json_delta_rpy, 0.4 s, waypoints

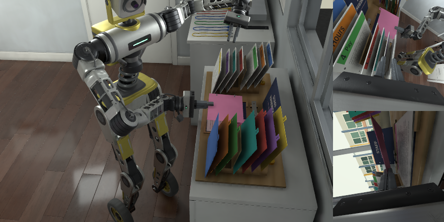R 361 159 945, 70 71 -6, 1 -10 -100, 0. L 227 448 1103, 29 -66 -69, -75 -61 27, 17. Base. Camera 1175 -778 1894, -60 51 -62, 67 74 -5

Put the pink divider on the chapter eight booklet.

{"right": {"position": {"x": 0.3, "y": 0.0, "z": -0.2}}, "left": {"position": {"x": -5.1, "y": 4.5, "z": -2.6}, "rotation": {"roll": 0.2, "pitch": 0.1, "yaw": 0.0}}}
